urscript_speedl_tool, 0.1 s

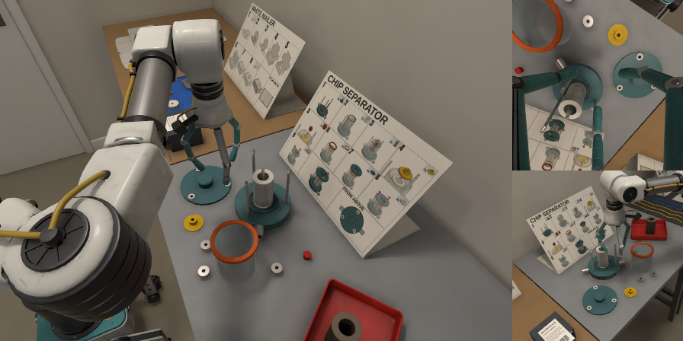R -91 517 509, 1 100 0, -38 0 93, 72, tips 0 -42 199, 37 21 199, -36 21 199. Base. Camera 705, -1 72 70, 100 1 0

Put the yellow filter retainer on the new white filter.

speedl(in_tool([0.142, 0.015, 0.171, 0.00, 0.00, 0.00]), a=5)
rq_move(150)
set_thumb([0.000, 0.000, 0.000])
set_index([0.000, 0.000, 0.000])
set_middle([0.000, 0.000, 0.000])
set_base([0.000, 0.000, 0.00])
